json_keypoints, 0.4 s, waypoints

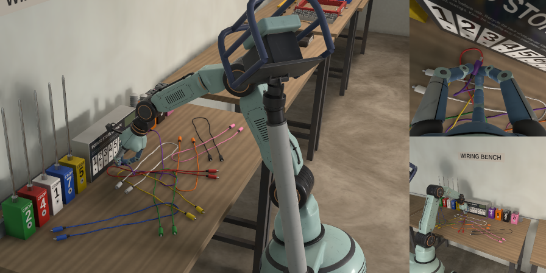R 573 -5 48, 45 0 -89, -13 -99 -6, 5, tips 0 -17 146, 5 6 145, -4 6 142. Base. Camera -301 1491 1005, 32 -84 -45, -93 -37 3
{"arm": {"points": [518.2, -4.2, 155.0, 574.4, 8.0, 48.9, 571.1, -17.2, 47.3], "thumb": [0.0, -17.0, 145.8], "index": [5.4, 5.6, 145.5], "middle": [-4.3, 6.0, 141.7]}, "base": [0.0, 0.0, 0.000]}

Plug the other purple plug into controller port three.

{"arm": {"points": [525.6, -4.2, 154.0, 581.8, 11.7, 48.0, 579.0, -20.8, 46.6], "thumb": [0.0, 5.7, 133.2], "index": [-20.2, -11.4, 122.9], "middle": [13.3, -7.5, 127.1]}}
